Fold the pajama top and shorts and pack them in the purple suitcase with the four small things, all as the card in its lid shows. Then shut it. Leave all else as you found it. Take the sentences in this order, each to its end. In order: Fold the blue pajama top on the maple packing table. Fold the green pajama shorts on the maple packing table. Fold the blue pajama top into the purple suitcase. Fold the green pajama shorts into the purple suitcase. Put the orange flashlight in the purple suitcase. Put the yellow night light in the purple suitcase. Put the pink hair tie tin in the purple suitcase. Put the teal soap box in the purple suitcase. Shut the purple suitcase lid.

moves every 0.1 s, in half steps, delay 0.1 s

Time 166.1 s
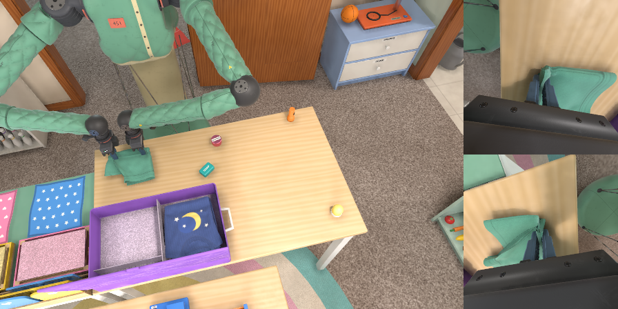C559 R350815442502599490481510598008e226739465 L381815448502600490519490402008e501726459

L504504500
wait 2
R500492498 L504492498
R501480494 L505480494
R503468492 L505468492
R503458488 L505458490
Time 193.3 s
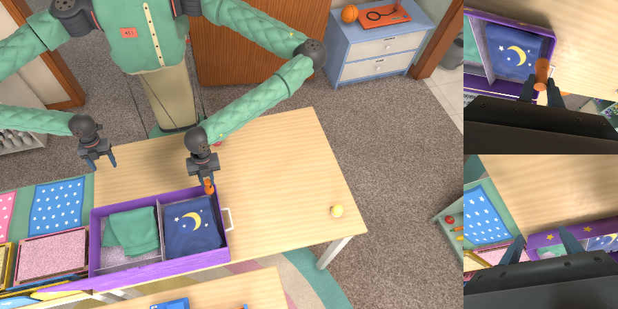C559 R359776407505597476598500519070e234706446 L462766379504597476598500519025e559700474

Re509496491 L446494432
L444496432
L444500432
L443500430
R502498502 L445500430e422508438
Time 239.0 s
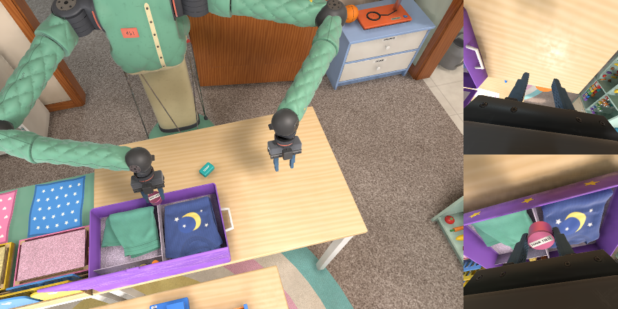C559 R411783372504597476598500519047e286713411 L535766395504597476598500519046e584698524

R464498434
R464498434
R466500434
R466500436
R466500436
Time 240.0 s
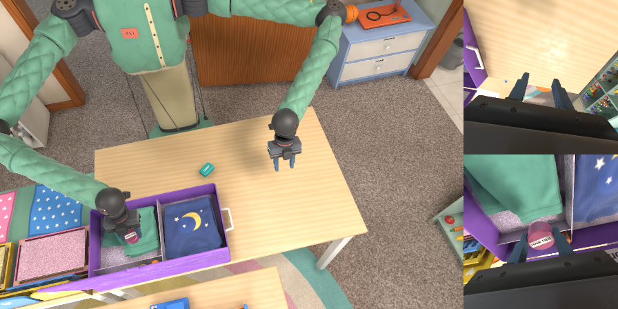C559 R394785336505597476598500519047e282712412 L535766395504597476598500519046e584698524

R477500451
R480502454
R482502458
R484504462
R487506467
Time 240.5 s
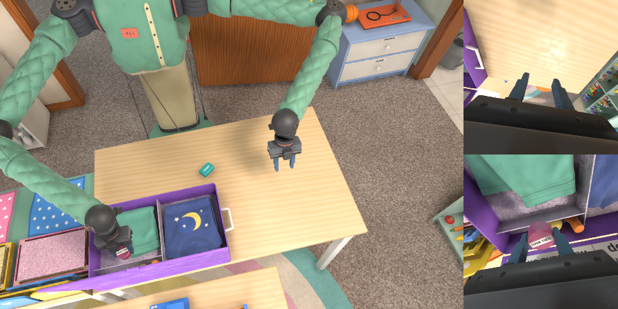C559 R389786323505597476598500519047e285712411 L535766395504597476598500519046e584698524

R489510469
R489512471
R489514473
R492514475
R494514479
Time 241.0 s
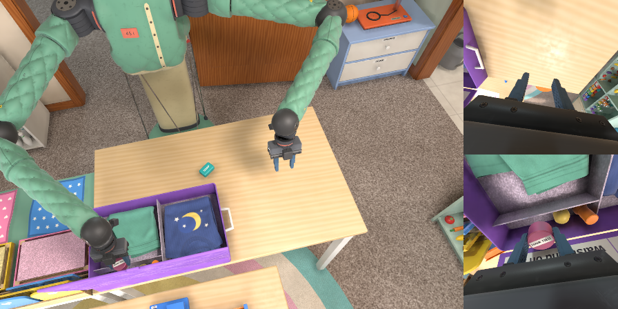C559 R386790314505597476598500519047e288714410 L535766395504597476598500519046e584697524

R495508489
hold
hold
hold
R500506500
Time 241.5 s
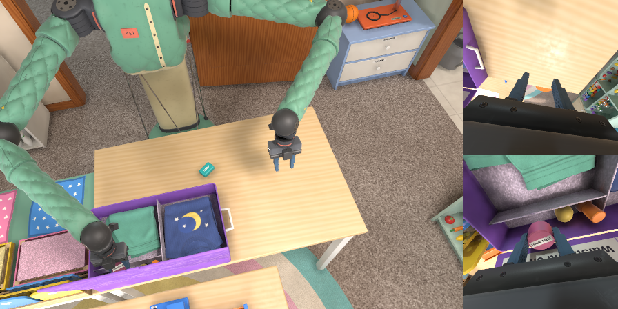C559 R386792312505597476598500519047e290715410 L535766395504597476598500519046e584697524

R502518498
R502526498
R500528498
R498530502
R498532504
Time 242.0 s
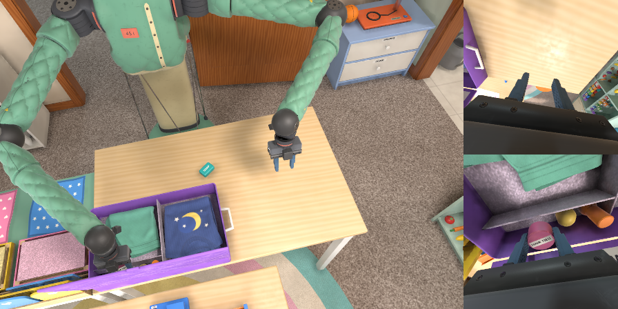C559 R387798311504597476598500519047e292718409 L535766395504597476598500519046e584698524

R498532502
R500532502
R500532502
R498530502
R496524502
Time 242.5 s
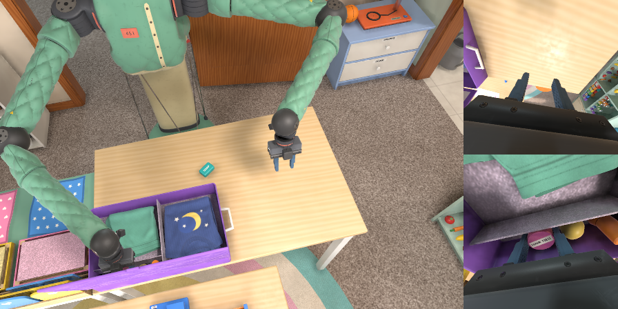C559 R387808311505597476598500519047e294722410 L535766395504597476598500519046e584697524

R498518502
R498512502
R498510502
hold
hold
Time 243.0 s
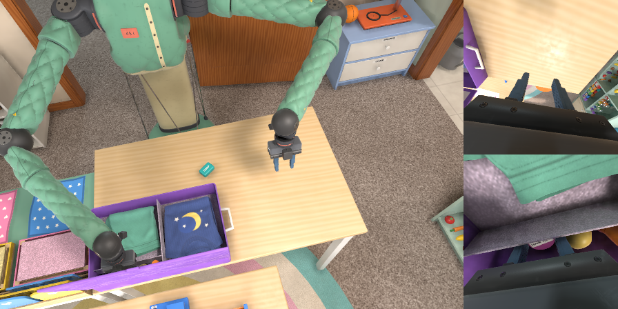C559 R387813311505597476598500519048e295725410 L535766395504597476598500519046e584697524

hold
R498498504500500500510
R498498504500500500505
R498496502
hold
hold
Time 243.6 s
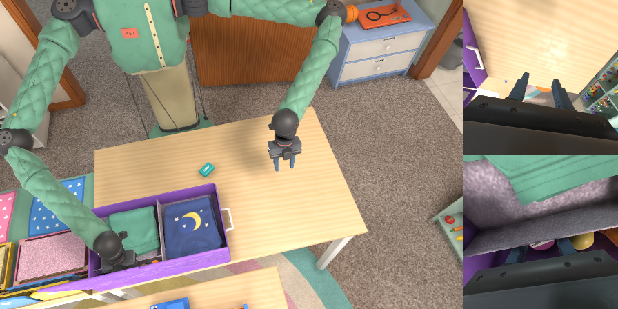C559 R387813311504597476598500519052e296725410 L535766395504597476598500519046e584698524

hold
R498492502
R498480502
R498466502
R498454502
R498448502
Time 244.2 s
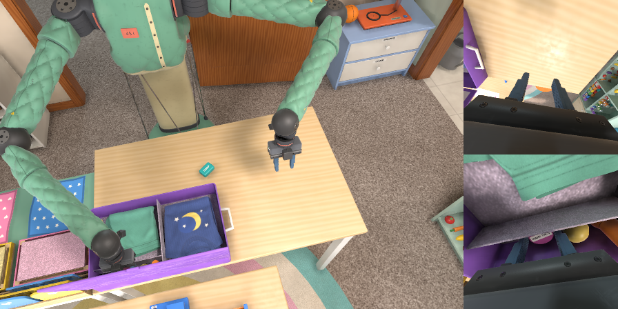C559 R387808311504597476598500519052e295723410 L535766395504597476598500519046e584697524

R496442502
R497442506
R497434510
R498434518
R501440528
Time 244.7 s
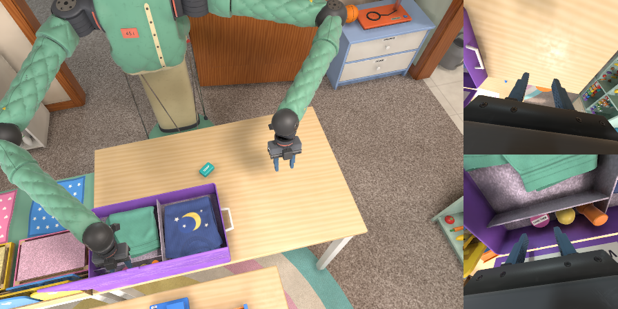C559 R386793312504597476598500519052e291716410 L535766395504597476598500519046e584697524

R503454528
R500478516
hold
hold
hold
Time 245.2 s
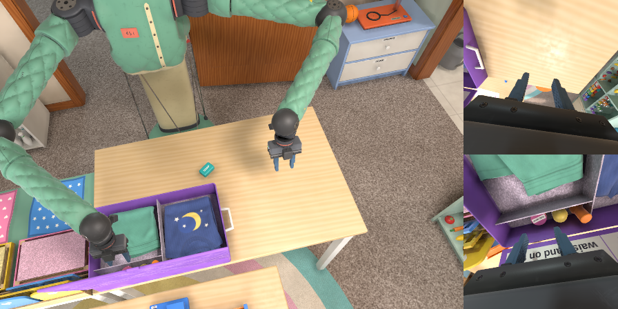C559 R387785317504597476598500519052e287712410 L535766395504597476598500519046e584698524

hold
R510490525500496500504
R521482548500494500507
R526482559500492500500
R526486559500492500503
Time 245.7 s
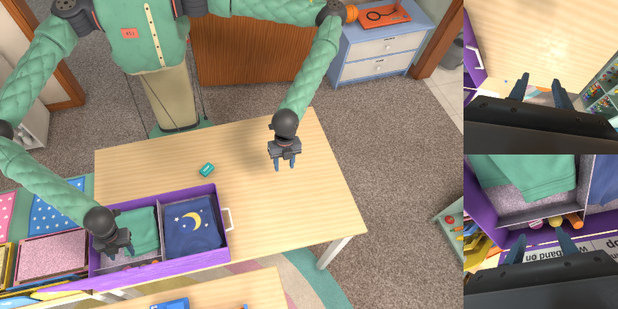C559 R390783323505597476598500522059e286712411 L535766395504597476598500519046e584697524

R530490559500492500500
R532494561500490500500
R536496566500490500500
R537498570500490498504
R543498575502488498500
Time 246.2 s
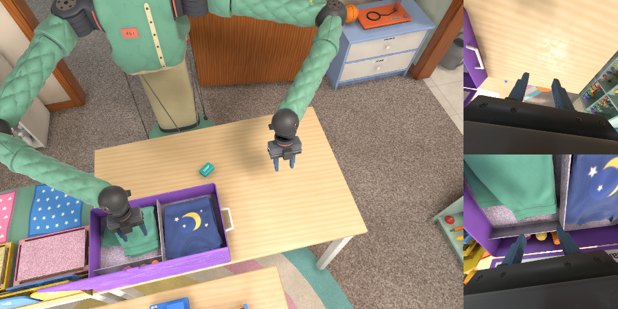C559 R401782342508597476595500531066e284711411 L535766395504597476598500519046e584698524

R543498575502488500500
R547498577500488500500
R549498577500486500504
R547498577500486500500
R549498579500488500500
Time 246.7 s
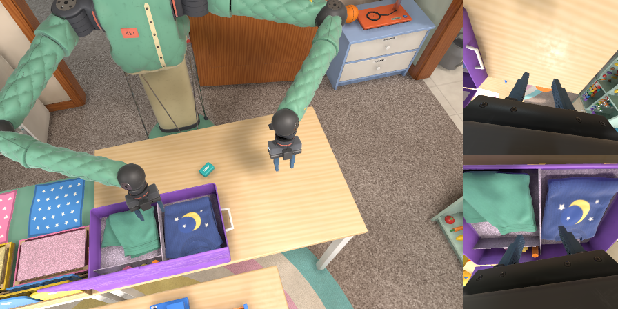C559 R413782360510597477591501542070e287712410 L535766395504597476598500519046e584698524

R549500579502488500500
R549500577502486500504
R545500573500486498500
R543498571500488498500
R542500568500488500500
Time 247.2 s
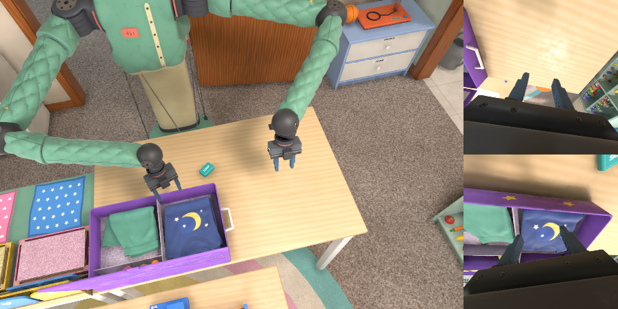C559 R427783381513597479585500553074e294714408 L535766395504597476598500519046e584698524

R542502568500488500503
R544504569500486500500
R542508568502486500500
R543512571502486500500
R542514568500486500503
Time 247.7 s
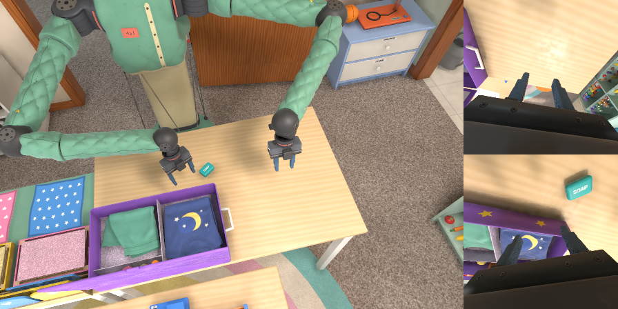C559 R440785399515597481578500563077e305717406 L535766395504597476598500519046e584698524

R540516564500488498500
R538518560500488498500
R531520551500490500500
R528522547500490500500
R521522536500492500500
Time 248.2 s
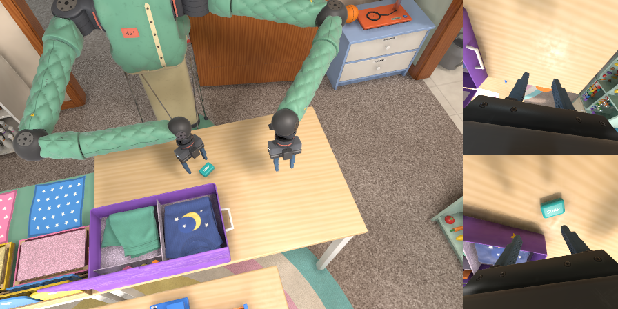C559 R450791415517597483570500571080e316722405 L535766395504597476598500519046e584697524

R517522528500494500500
R512524521500494500500
R508528519500494498500
R506532517
R503530510500498500500
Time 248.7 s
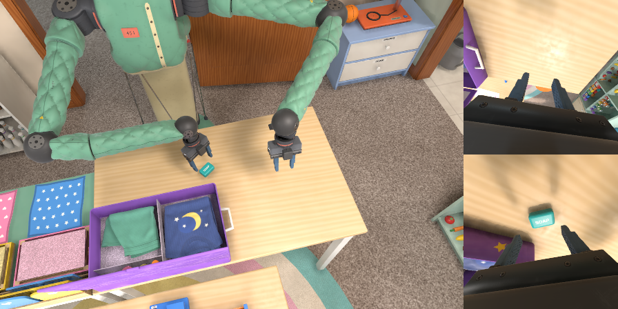C559 R455799422518597484566500575080e322726405 L535766395504597476598500519046e584697524

R502518504
hold
hold
hold
R498514502500500500497
R500530502
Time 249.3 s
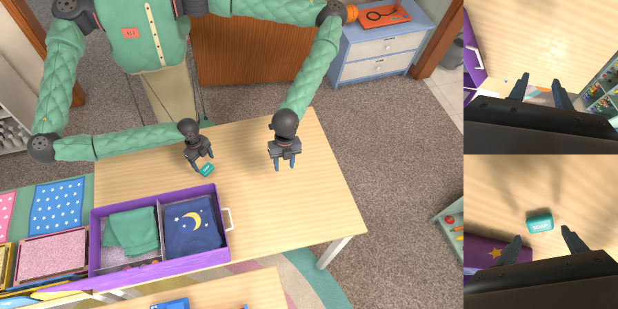C559 R456802422518597484565500576080e323729406 L535766395504597476598500519046e584698524

R500538502
R500536500
R500532500
R500524502
R498512504500498500497
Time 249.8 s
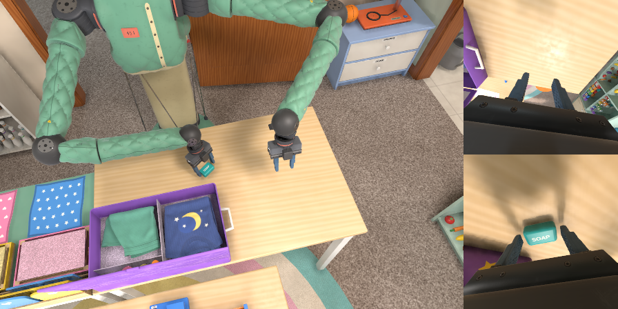C559 R456813422518597484566500576077e324734407 L535766395504597476598500519046e584698524

hold
hold
R498496502498500498494
hold
R498498502500500500497
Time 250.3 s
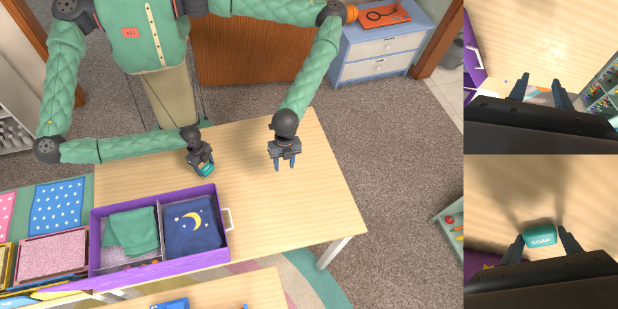C559 R456814422519597484565500576068e324735408 L535766395504597476598500519046e584697524

hold
R498496502500500500494
R498496502
R498496502500500500494
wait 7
R498492500
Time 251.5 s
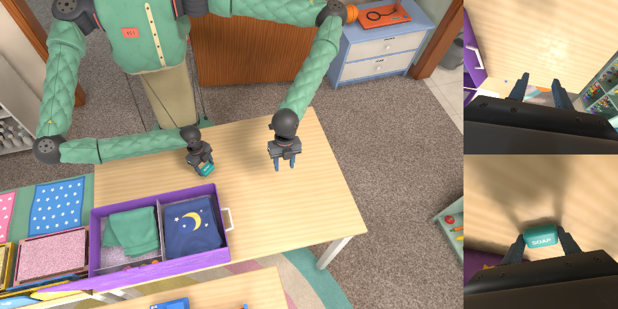C559 R456814422518597484565500576063e324735408 L535766395504597476598500519046e584698524

R498486500
R498478502
R496474502
R494468499
R492468499
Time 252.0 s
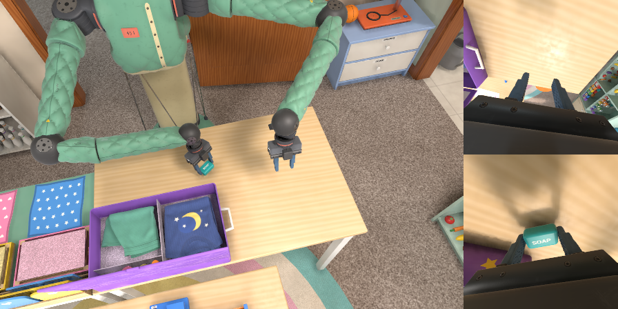C559 R456808422519597484565500576063e324732407 L535766395504597476598500519046e584698524

R494478499
hold
hold
hold
R490480499500502500500
R482466496
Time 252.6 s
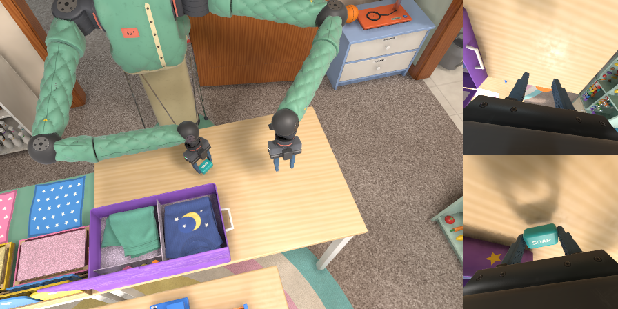C559 R455806422518597484565500576063e323731406 L535766395504597476598500519046e584698524

R477462494500504500500
R475464491500504500500
R473466487500504500500
R469466485500506500500
R466468481500506500500
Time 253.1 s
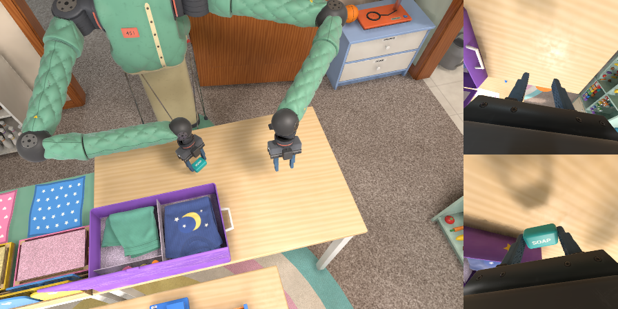C559 R449796419518597483568500573063e317725405 L535766395504597476598500519046e584698524

R460470474500506500500
R457470468500508500500
R454472461500510500500
R448472455500512500500
R447472451500512500500
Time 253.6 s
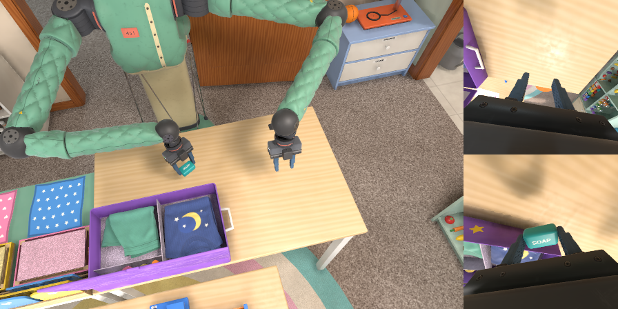C559 R437789410517597482573500568063e305719406 L535766395504597476598500519046e584698524

R447474447500512500500
R447478445500512500500
R449484447498512500500
R447486445498512500500
R451490449500512500500
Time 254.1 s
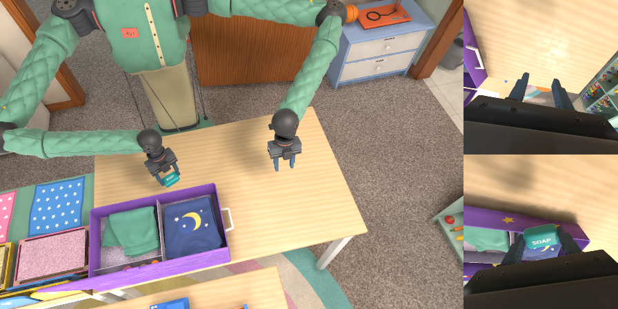C559 R423784395515597480581500559063e291715409 L535766395504597476598500519046e584698524

R451492447500512500500
R450494441500512500500
R450496439500512500500
R450496439498512500500
R450494437498512500500
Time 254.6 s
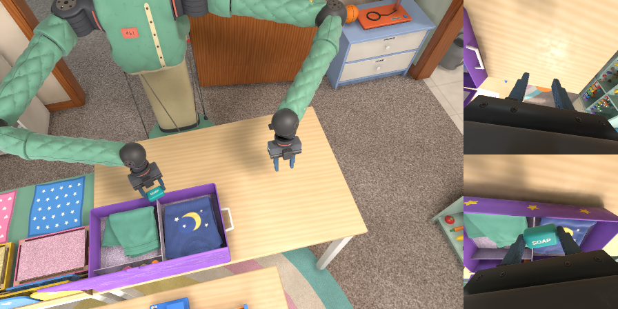C559 R410783379512597479587500550063e281712413 L535766395504597476598500519046e584698524

R452494437500512500500
R456496439500510500500
R458496440498510500500
R458496440498510500500
R461496442500510500500
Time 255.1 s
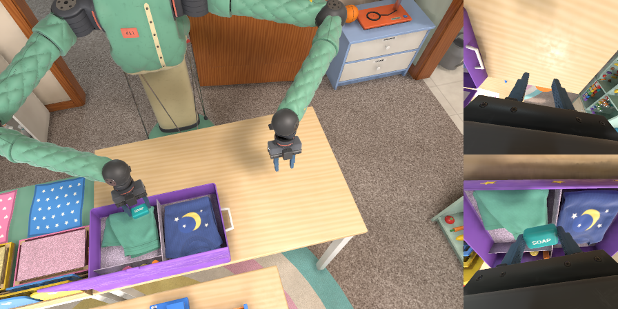C559 R398783361510597477592500540063e274711416 L535766395504597476598500519046e584698524

R463498444500510500500
R462498440498510500500
R461498442498510500500
R461498442500510500500
R463500442500508500500
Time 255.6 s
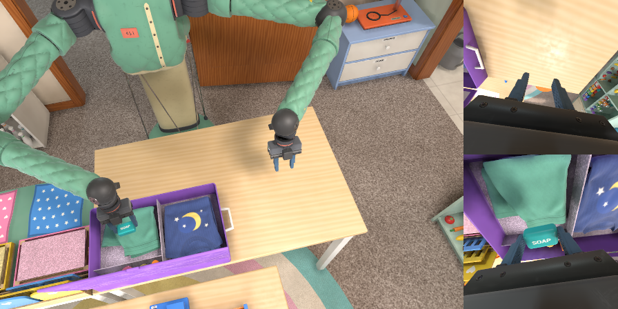C559 R387783345508597477595500531063e272711417 L535766395504597476598500519046e584698524

R467500445498508500500
R467500445498508500500
R469500447500508500500e523498488
R471500451500506500500e523498488
R474500455498506500500e525506488
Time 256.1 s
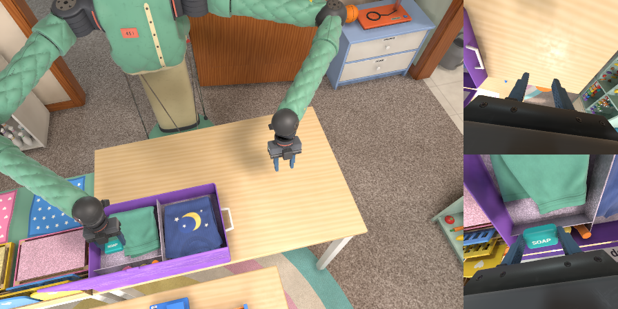C559 R379784329506597477597500524063e273710416 L535766395504597476598500519046e584698524

R476502457
R478502460500504500500
R479502464500504500500
R481504466
R483508468498502500500
